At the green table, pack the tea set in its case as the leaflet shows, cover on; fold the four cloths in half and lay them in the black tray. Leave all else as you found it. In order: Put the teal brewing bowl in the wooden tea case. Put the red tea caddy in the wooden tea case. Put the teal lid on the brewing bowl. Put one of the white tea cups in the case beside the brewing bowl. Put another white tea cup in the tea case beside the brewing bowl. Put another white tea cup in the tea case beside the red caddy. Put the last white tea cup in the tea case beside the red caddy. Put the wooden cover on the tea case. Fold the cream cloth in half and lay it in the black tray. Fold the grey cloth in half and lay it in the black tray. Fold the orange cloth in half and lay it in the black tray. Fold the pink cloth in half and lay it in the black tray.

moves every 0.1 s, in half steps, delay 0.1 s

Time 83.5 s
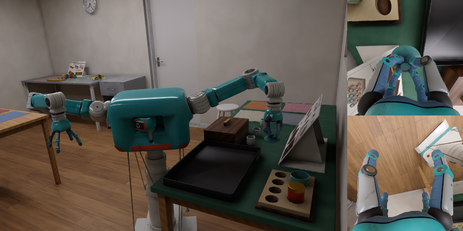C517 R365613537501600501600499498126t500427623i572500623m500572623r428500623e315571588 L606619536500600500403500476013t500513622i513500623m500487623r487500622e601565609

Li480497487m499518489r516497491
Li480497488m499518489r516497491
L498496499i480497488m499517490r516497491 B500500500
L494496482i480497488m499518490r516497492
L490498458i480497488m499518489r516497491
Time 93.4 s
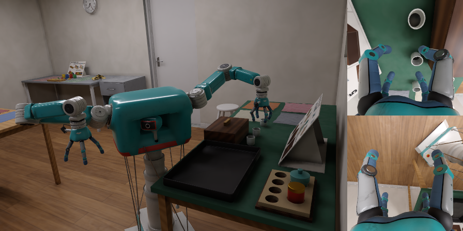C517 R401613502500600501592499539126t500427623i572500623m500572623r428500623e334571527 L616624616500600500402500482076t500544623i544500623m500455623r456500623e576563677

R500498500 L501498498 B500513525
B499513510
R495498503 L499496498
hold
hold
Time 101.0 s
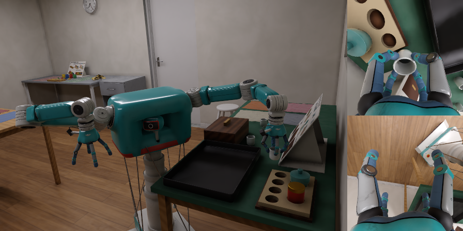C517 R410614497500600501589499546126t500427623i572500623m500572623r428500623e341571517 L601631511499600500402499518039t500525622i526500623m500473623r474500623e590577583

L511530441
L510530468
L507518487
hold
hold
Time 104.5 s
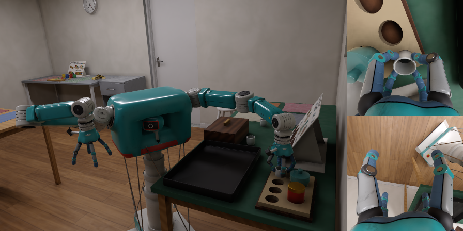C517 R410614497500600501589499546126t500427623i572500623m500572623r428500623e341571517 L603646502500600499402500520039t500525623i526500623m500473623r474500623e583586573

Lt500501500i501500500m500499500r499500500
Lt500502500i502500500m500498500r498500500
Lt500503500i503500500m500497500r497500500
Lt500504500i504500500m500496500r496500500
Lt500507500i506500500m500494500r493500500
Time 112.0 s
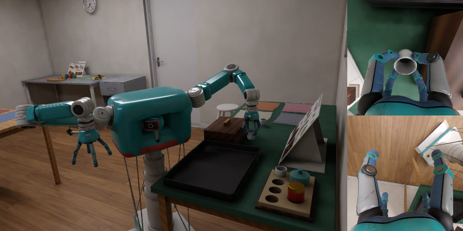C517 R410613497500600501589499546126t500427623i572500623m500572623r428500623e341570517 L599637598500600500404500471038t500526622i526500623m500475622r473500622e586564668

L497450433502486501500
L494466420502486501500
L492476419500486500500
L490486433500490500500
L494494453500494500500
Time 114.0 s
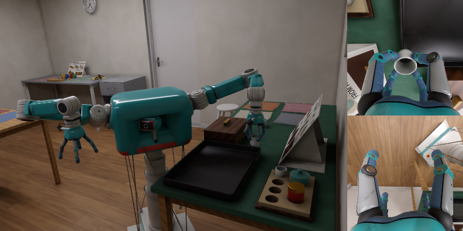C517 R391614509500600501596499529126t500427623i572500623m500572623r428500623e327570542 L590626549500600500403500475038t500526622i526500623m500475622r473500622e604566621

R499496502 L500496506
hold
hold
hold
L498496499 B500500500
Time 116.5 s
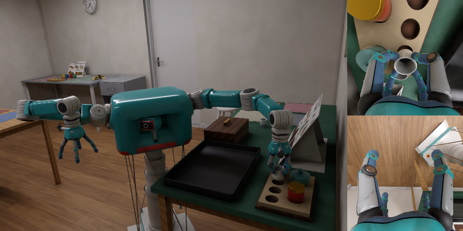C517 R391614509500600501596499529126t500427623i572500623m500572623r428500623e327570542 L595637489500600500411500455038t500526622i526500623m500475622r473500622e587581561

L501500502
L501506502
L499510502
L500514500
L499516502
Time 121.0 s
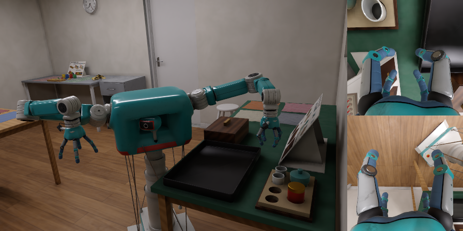C517 R391614509500600501596499529126t500427623i572500623m500572623r428500623e327570542 L602626535500600500403500477060t500537623i537500623m500463623r464500623e605570606

L533492589500510500500
L533494587500510500500
L533494587500510500500
L533494587500510500500
L535494588500508500500e473488572
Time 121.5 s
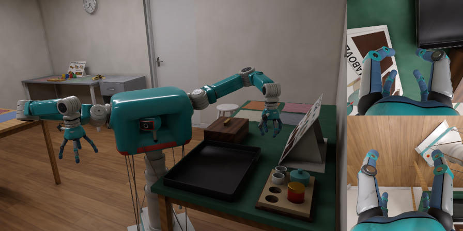C517 R391614509500600501596499529126t500427623i572500623m500572623r428500623e327570542 L611625560500600499401500486060t500537623i537500623m500463623r464500623e602565631

L535496588502508501500e472494569
L535496588500510500500
L536496586500510500500
L536496586500508500500
L536498584500508500500
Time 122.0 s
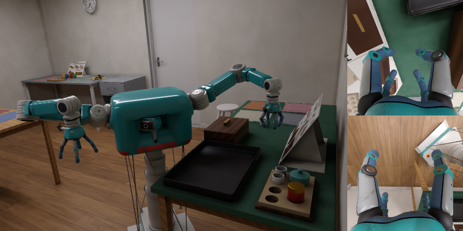C517 R391613509500600501596499529126t500427623i572500623m500572623r428500623e327570542 L621624584500600499400500495060t500537623i537500623m500463623r464500623e593562650

L530498568500506500500
L521498547500504500500
L510498523
hold
L499498502
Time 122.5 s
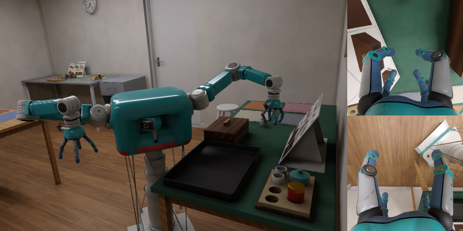C517 R391614509500600501596499529126t500427623i572500623m500572623r428500623e327570542 L627624597500600499400500499060t500537623i537500623m500463623r464500623e587561658

hold
B500500501
B500500509
B499500524
B498500541
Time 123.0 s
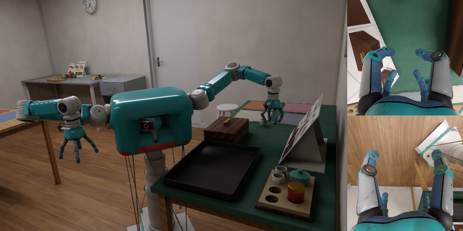C517 R394614507500600501595499532126t500427623i572500623m500572623r428500623e329570539 L627624603500600500400500496060t500537623i537500623m500463623r464500623e585561662

R502498501 L501498504 B497501554
L501498502 B496502564
B497503568
B498504565
B497505560
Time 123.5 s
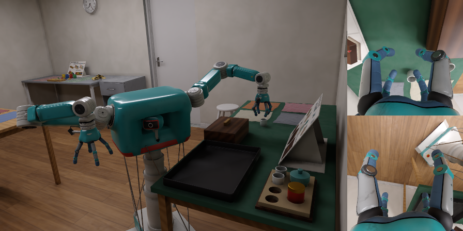C517 R413614497500600501587499549126t500427623i572500623m500572623r428500623e342571518 L623624637500600499403500477060t500537623i537500623m500463623r464500623e572561684

B497506549
B499508535
B500509518
R500498500 L503500497
L499496498
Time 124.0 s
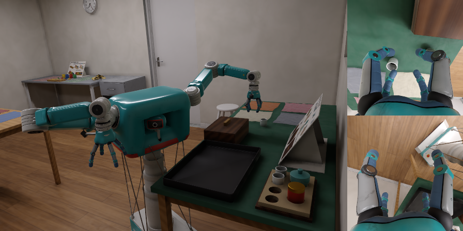C517 R427614492500600501580499560126t500427623i572500623m500572623r428500623e356571501 L618624657500600499406500465060t500537623i537500623m500463623r464500623e559561700

hold
hold
hold
hold
hold
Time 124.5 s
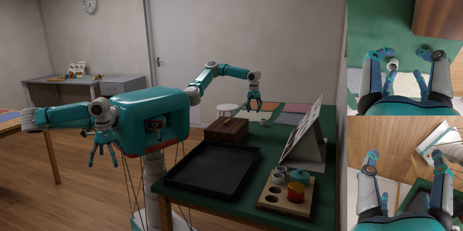C517 R427614492500600501580499560126t500427623i572500623m500572623r428500623e356571501 L618624657500600499406500465060t500537623i537500623m500463623r464500623e559561700

L500498500
hold
L501498502t500504500i504500500m500496500r496500500 B500500500
L512504511t500508500i508500500m500492500r492500500
L527512517
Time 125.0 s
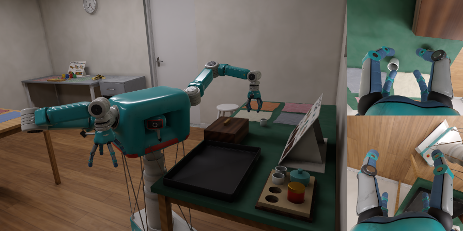C517 R427614491500600501580499560126t500427623i572500623m500572623r428500623e356571501 L620625657500600500406500465067t500541623i540500623m500460623r461500623e560561699

L540518529
L552524538
L560528540
R502498499 L558526540501502498500
L547520533
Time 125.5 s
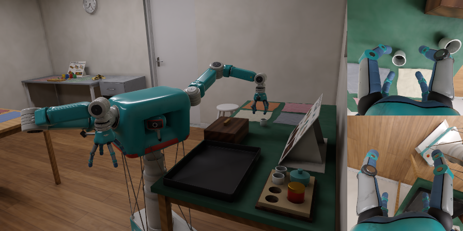C517 R427614492500600501580499560126t500427623i572500623m500572623r428500623e356571501 L632631666499600499406499465076t500545623i544500623m500456623r456500623e566562696

L533514523
L519508513
hold
hold
hold
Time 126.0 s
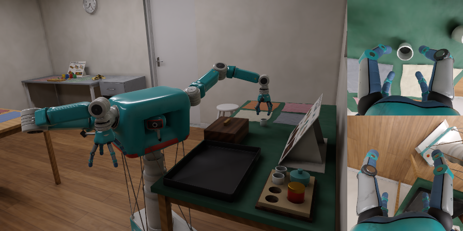C517 R427613492500600501580499560126t500427623i572500623m500572623r428500623e356571501 L638634670500600500406500466076t500545623i544500623m500456623r456500623e571563693

L498504499
L498512499
L501522498
L501528498
L500528500
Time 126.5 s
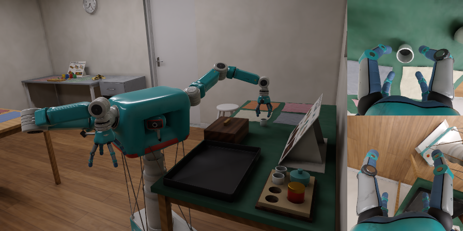C517 R427614492500600501580499560126t500427623i572500623m500572623r428500623e356571501 L638638670500600500406500466076t500545623i544500623m500456623r456500623e571564692

L499528502
L499528502
L500528500
L500522500
L500514500
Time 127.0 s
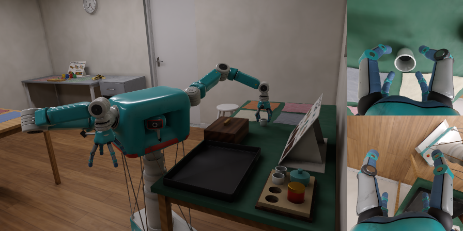C517 R427614492500600501580499560126t500427623i572500623m500572623r428500623e356571501 L638647670500600500406500466076t500545623i544500623m500456623r456500623e574565690

L498506501
hold
L500498500
hold
Lt500496500i496500500m500504500r504500500
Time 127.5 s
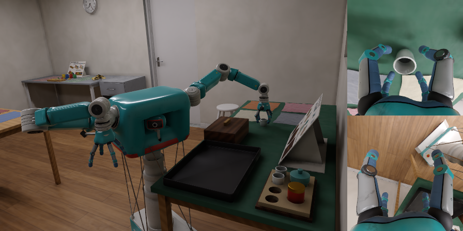C517 R427614492500600501580499560126t500427623i572500623m500572623r428500623e356571501 L638648670500600500406500466076t500545623i544500623m500456623r456500623e574565690

R498498501 L501498498t500495500i495500500m500505500r505500500
Lt500495500i495500500m500505500
Lt500495500i495500500m500505500r505500500
Lt500495500i495500500m500505500r505500500
Lt500495500i495500500m500505500
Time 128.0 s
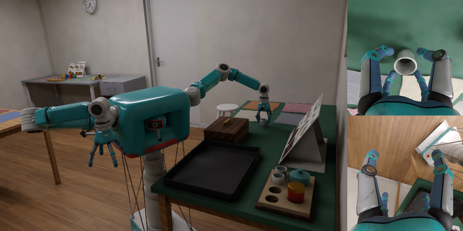C517 R427614492500600501580499560126t500427623i572500623m500572623r428500623e356571501 L638648670500600500406500466062t500538623i538500623m500462623r462500623e574565690

Lt500496500i495500500m500505500r504500500
Lt500496500i495500500m500505500r504500500
Lt500496500i495500500m500505500r504500500
Lt500496500i495500500m500505500r504500500
Lt500496500i495500500m500505500r504500500
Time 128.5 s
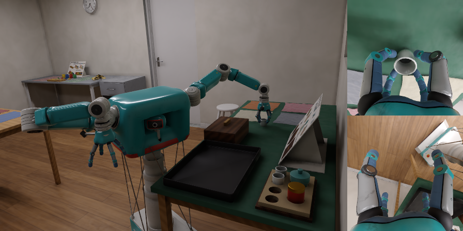C517 R427614492500600501580499560126t500427623i572500623m500572623r428500623e356571501 L638648670500600499406500466049t500531623i531500623m500469623r468500623e574565690

Lt500496500i495500500m500505500r504500500
Lt500496500i495500500m500505500r504500500
Lt500496500i495500500m500505500r504500500
Lt500501500i499500500m500501500r500500501
Lt500495498i492500497m500508497r507500498
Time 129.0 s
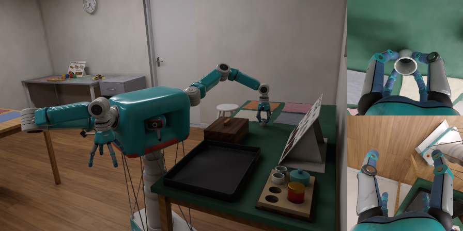C517 R427614492500600501580499560126t500427623i572500623m500572623r428500623e356571501 L638648670500600499406500466041t500527623i527500624m500473624r471500623e574565690

Lt500490496i484500493m500516493r515500494
Lt500486495i479500491m500520491r520500492
hold
Lt500487495i481500492
hold
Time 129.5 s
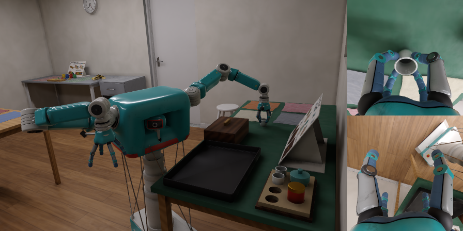C517 R427614492500600501580499560126t500427623i572500623m500572623r428500623e356571501 L638648670500600499406500466038t500526623i525500623m500475622r473500622e574565690

hold
L498476501
L498452499
L496432493500496500500e481496516
L490424483500494500500
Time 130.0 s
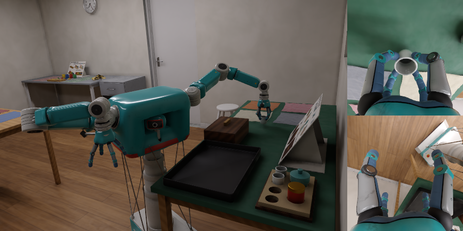C517 R427614492500600501580499560126t500427623i572500623m500572623r428500623e356571501 L638639669500600500407500464038t500526623i525500623m500475622r473500622e572564692

L483432461500492500500
L475448438502490501500
L472462427501490502500
L470472424499490502500
L469480420498490499500
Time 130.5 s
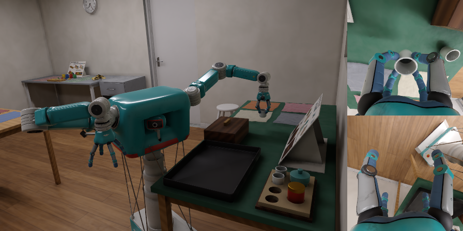C517 R427614492500600501580499560126t500427623i572500623m500572623r428500623e356571501 L632627655500600500410500457038t500526623i525500623m500475622r473500622e570563693

L468486417500490500500
L468492417499488502500
L468496417499488502500
L467498419500488500500
L469498420500488500500
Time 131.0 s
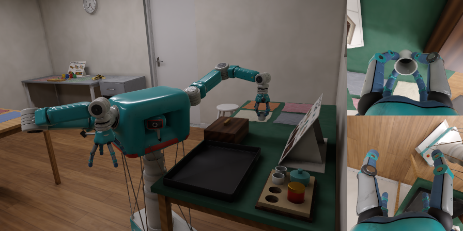C517 R427614492500600501580499560126t500427623i572500623m500572623r428500623e356571501 L623625632500600500415500448038t500526623i525500623m500475622r473500622e575563688

L470498418500488500500
L471498422499488502500
L475496436498490501500
L480496456498492499500
L490496477
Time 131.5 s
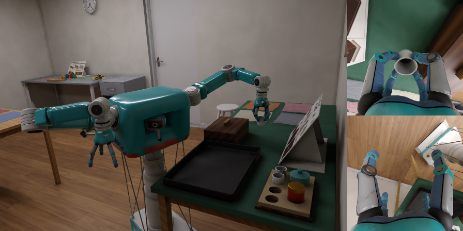C517 R427614492500600501580499560126t500427623i572500623m500572623r428500623e356571501 L615625611500600500421500439038t500526623i525500623m500475622r473500622e584566677

hold
hold
hold
L499498502i481501492m500518493r519501492
hold
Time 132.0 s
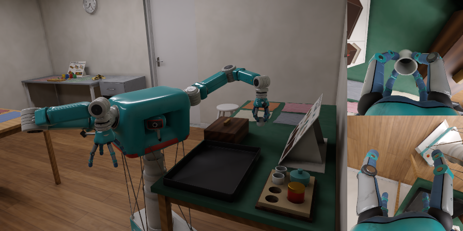C517 R427614492500600501580499560126t500427623i572500623m500572623r428500623e356571501 L615625610500600499421500438038t500526623i525500623m500475622r473500622e585566677

L499500502
Li481501492r519501492
Li481501492r519501492
Li481501492r519501492
Li481501492r519501492
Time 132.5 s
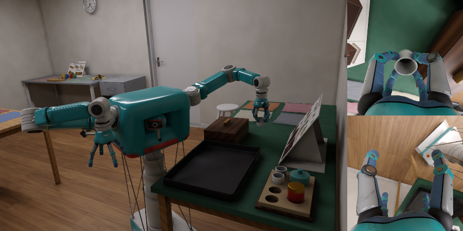C517 R427614492500600501580499560126t500427623i572500623m500572623r428500623e356571501 L615625610500600499421500438038t500526623i525500623m500475622r473500622e585566677

Li481501492r519501492
Li481501492r519501492 B500500493
Li481501492m499518493r519501492 B499500480
R498498501 Li481502492m499518493r519502492 B499500463
L498496499i481502492m499518493r519502492 B499499450
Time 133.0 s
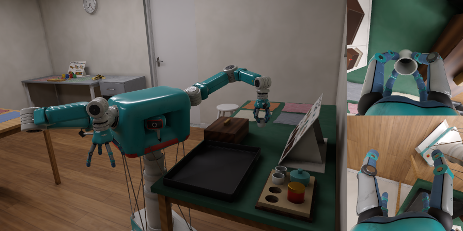C517 R421613495500600501583499556126t500427623i572500623m500572623r428500623e351570507 L615625602500600499418500442038t500526623i525500623m500475623r473500622e588566670

R498498499 Li481502492m499518493r519502492 B498498441
Li481502492m499518493r519502492 B498497432
L498496499i481502492m499518493r519502492 B499495427
Li481502492r519502492 B498493426
Li481502492r519502492 B498492428
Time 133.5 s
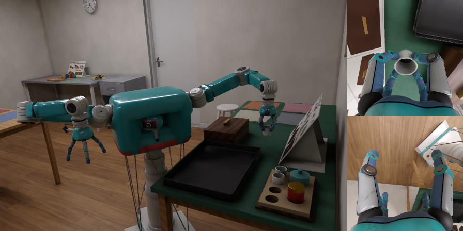C517 R396614508500600501594499534126t500427623i572500623m500572623r428500623e331570538 L610625565500600499407500464038t500526623i525500623m500475623r473500622e601566638

Li482502492r519502492 B498490433
Li482502492r519502492 B499488441
Li482502492r519502492 B499486450
Li482502492r519502492 B500485464
L501498502i482502492r519502492 B500484479
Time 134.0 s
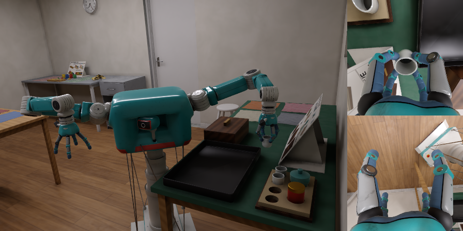C517 R379614522501600501599499516126t500427623i572500623m500572623r428500623e321570562 L600625538500600500402500482038t500526623i525500623m500475623r473500622e605566613

L501498502i482502492r519502492
R502498501 Li482502492r519502492
L500496506500500500500i482502492r519502492
Li482502492r519502492
Li482502492r519502492
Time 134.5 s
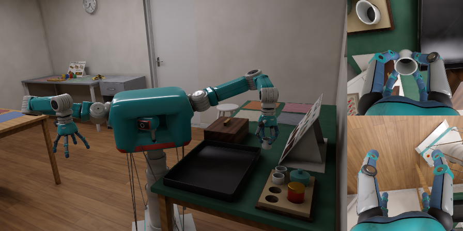C517 R377614523501600501599499513126t500427623i572500623m500572623r428500623e320570566 L599625535500600500401500484038t500526623i525500623m500475623r473500622e605566608

Li482502492r519502492
Li482502492r519502492
Lt500487494i482502492r519502492
Li482502492r519502492
Li482502492r519502492
L495498495t500487495i482502492m499518492r519502492 B500500500
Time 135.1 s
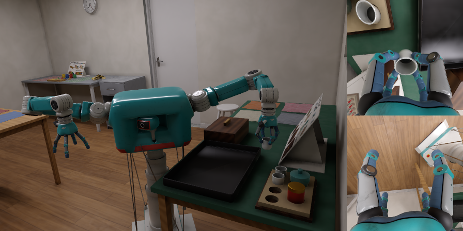C517 R377614523501600501599499513126t500427623i572500623m500572623r428500623e320570566 L599625535500600500401500484038t500526622i525500623m500475623r473500622e605566608

L488498476i482502492m499518492r519502492
L477498455i482502492m499518492r519502492
L469496438i482503492m499518493r519502492
L462498424i482503492m499518493r519503492
L461500418500502500500i482503492m499518493r519503492
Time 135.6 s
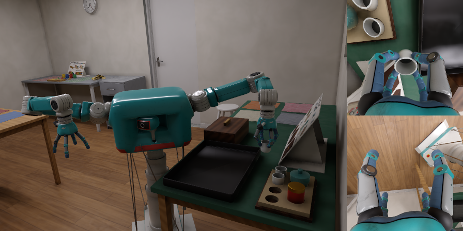C517 R378614523501600501599499513126t500427623i572500623m500572623r428500623e320570566 L593625523500600500401500484038t500526622i525500623m500475623r473500622e605570593

L461502420i482503492m499518493r519503492
L461500420i482503492m499518493r519503492
L463502420i482503492m499518492r519503492
L465504421i482503492m499518492r519503492e465508419
L474506419i482503492m499518492r519503492
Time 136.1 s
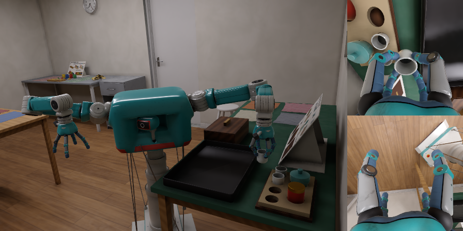C517 R377614523501600501599499513126t500427623i572500623m500572623r428500623e320570566 L583627500499600500401500485038t500526622i525500623m500475623r473500622e599574570

L491506415i482503492m499518493r519503492
L513514419i482503492m499518493r519503492
L532522426498502499500i482503492m499518493r519503492
L538528442i482503493m499518493r519503492
L529534466i482503492m499518492r519503492
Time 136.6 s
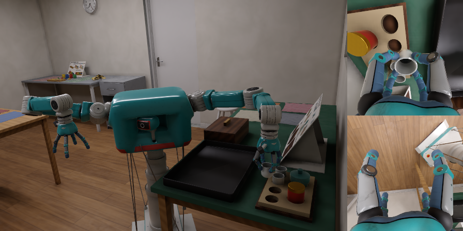C517 R377614523501600501599499513126t500427623i572500623m500572623r428500623e320570566 L584631478500600500401500486038t500526622i525500623m500475623r473500622e586580550

L520530487i482503492m499518492r519503492
L511514499i482503492m499518492r519503492
Li482503492m499518493r519503492
Li482503492m499518493r519503492
Li482503492m499518493r519503492
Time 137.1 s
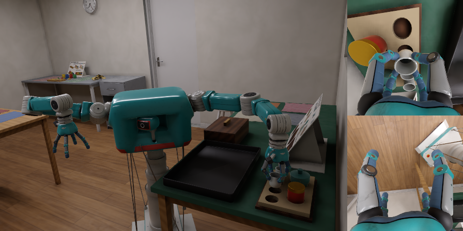C517 R377614523501600501599499513126t500427623i572500623m500572623r428500623e320570566 L588637475500600500401500486038t500526622i525500623m500475623r473500622e584582548

Li482503493m499518493r519503492
Li482503493m499518493r519503492
L498496499i482503493m499518493r519503492
Li482503492m499518493r519503492
Li482503492m499518493r519503492
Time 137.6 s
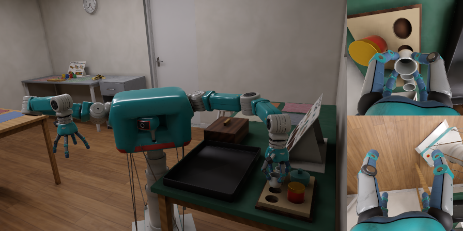C517 R378614523501600501599499513126t500427623i572500623m500572623r428500623e320571566 L588637475500600500401500486038t500526622i525500623m500475623r473500622e584582548

L499496502i482503492m499518493r519503492
Li482503492m499518492r519503492
Li482503492m499518492r519503492
L499500502i482503493m499518493r519503492
L501504502i482503493m499518493r519503492
L502510501i482503493m499517493r519503492
L502514501i482503492m499518493r519503492
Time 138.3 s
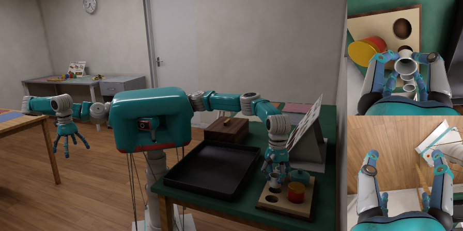C517 R377614523501600501599499513126t500427623i572500623m500572623r428500623e320571566 L588638475500600500401500486038t500526622i525500623m500475623r473500622e584583548

L499516502i482503492m499518493r519503492
L499514502i482503492m499518493r519503492
L499512502i482503493m499518493r519503492
L499508502i482503493m499518493r519503492
L499504502i482503493m499518493r519503492
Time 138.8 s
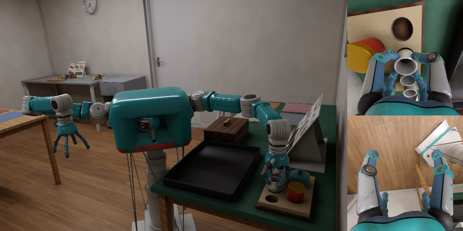C517 R377614523501600501599499513126t500427623i572500623m500572623r428500623e320571566 L588642475500600500401500486038t500526622i525500623m500475623r473500622e584585548

Li482503492m499518493r519503492
Li482503492m499518493r519503492
Li482503492m499518493r519503492
Li482503493m499518493r519503492
L502500501i482503493m499518493r519503492
L502506501i482503493m499518493r519503492
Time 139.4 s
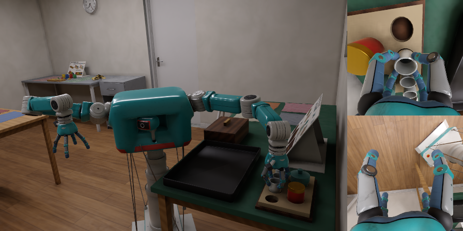C517 R377614523501600501599499513126t500427623i572500623m500572623r428500623e320570566 L588643475500600500401500486038t500526622i525500623m500475623r473500622e584585548

L499508502i482503492m499518492r519503492
L499508502i482503492m499518492r519503492
L499504502i482503492m499518493r519503492
Li482503493m499517493r519503492
Li482504493m499517493r519503492
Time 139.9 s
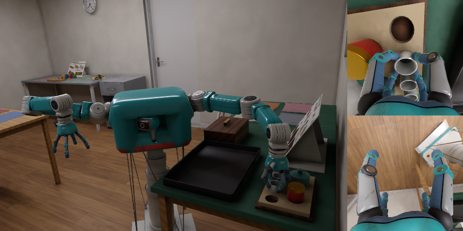C517 R377614523501600501599499513126t500427623i572500623m500572623r428500623e320571566 L588646475500600500401500486038t500526622i525500623m500475623r473500622e584587548

Li482504493m499517493r519503492
Lt500489496i484503494m499515494r516503493
Lt500495499i493501498m500506498r507501498
Lt500501500i501500500m500499500r499500500
Lt500502500i502500500m500498500r498500500
Lt500503500i503500500m500497500r497500500
Lt500503500i504500500m500496500r497500500
Lt500504500i506500500m500494500r496500500
